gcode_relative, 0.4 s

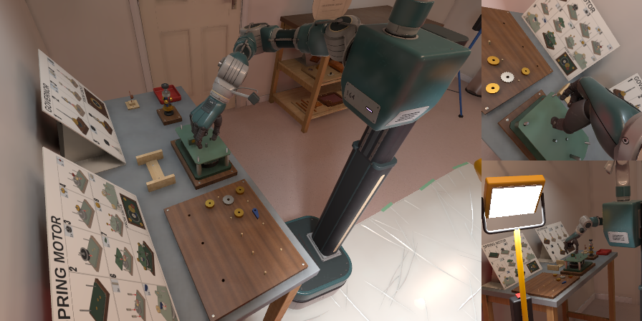R 491 -147 131, 3 -7 -100, 89 45 0, 26, tips 16 18 124, 15 76 125, 6 43 74, -10 40 66, -21 39 60. Base. Camera 658 471 671, -30 -65 -70, -93 36 7

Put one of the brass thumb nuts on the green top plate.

G91 G1 X-31.1 Y58.2 Z-0.6 A1.1 B-2.9 C14.6 S26.3
